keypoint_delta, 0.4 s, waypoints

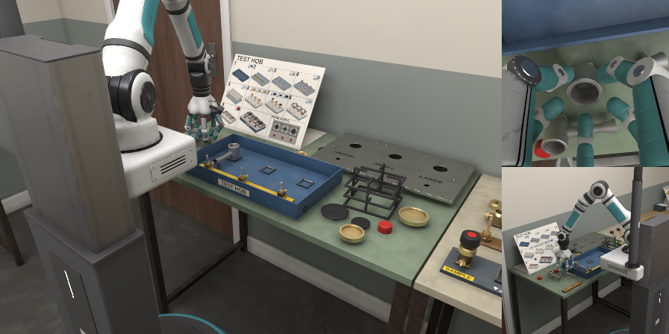R -175 567 1310, 0 100 -1, -98 0 21, 47, tips 0 -32 147, 30 -10 147, 19 26 146, -19 25 146, -30 -10 147. Base. Camera 632, -1 47 88, 100 3 0

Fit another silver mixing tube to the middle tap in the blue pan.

R500521500505499500496499502t500500500i501500500m500500500r500500500l500499500 B500499500
